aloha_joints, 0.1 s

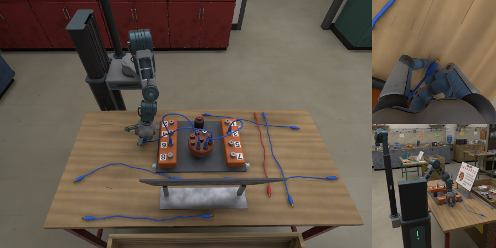R joints 52 25 32 118 16 31 -158, 149 -473 21, -24 -1 -97, 31 95 -9, 23, tips 0 -26 157, -15 0 130, 0 16 157, 23 0 97. Torso joints 570. Base. Camera 365 -1137 990, 2 62 -78, 100 -3 0
[0.916, 0.445, 0.565, 2.063, 0.280, 0.537, -2.750, 0.14, 0.000, -0.026, 0.157, -0.015, 0.000, 0.130, 0.000, 0.016, 0.157, 0.023, 0.000, 0.097, 0.570, 0.000, 0.000, 0.000]

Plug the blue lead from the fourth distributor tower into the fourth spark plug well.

[0.916, 0.445, 0.564, 2.063, 0.280, 0.537, -2.750, 0.00, 0.000, -0.013, 0.157, -0.017, 0.000, 0.127, 0.000, 0.000, 0.149, 0.023, 0.000, 0.099, 0.570, 0.000, 0.000, 0.000]
